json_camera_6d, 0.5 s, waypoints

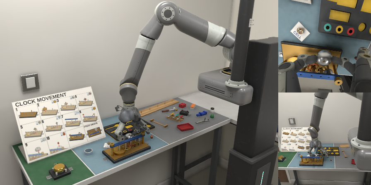R -50 237 1381, 1 93 36, 74 -25 63, 43, tips 0 -35 157, 30 111 168, 0 31 160, -30 108 169. Camera 1599, 0 -94 -34
{"arm": {"position": [-0.050, 0.237, 1.381], "rotation": [-0.677, -0.258, 0.689, 0.736, -0.248, 0.630], "gripper": 0.043, "thumb": [0.000, -0.035, 0.157], "index": [0.030, 0.111, 0.168], "middle": [0.000, 0.031, 0.160], "ring": [-0.030, 0.108, 0.169]}}

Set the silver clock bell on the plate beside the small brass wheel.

{"arm": {"position": [-0.051, 0.246, 1.384], "rotation": [-0.677, -0.259, 0.689, 0.736, -0.247, 0.631], "gripper": 0.028, "thumb": [0.000, -0.033, 0.156], "index": [0.030, 0.115, 0.165], "middle": [0.000, 0.027, 0.158], "ring": [-0.030, 0.107, 0.170]}}
